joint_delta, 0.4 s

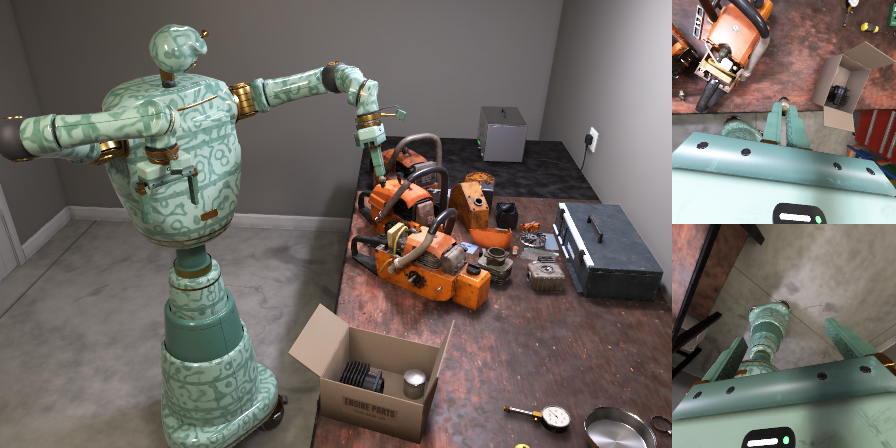R joints 128 52 -108 108 -104 115 -164, 401 -253 1303, -1 0 -100, 0 -100 0, 110. L joints 112 43 -101 82 120 -91 96, 586 265 1280, 36 -6 -93, 45 -86 23, 8. Torso joints 481. Camera 1455 -810 1897, -60 63 -49, 72 69 -1

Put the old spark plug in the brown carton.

R499501500500500499500500 L481407519440456533361492
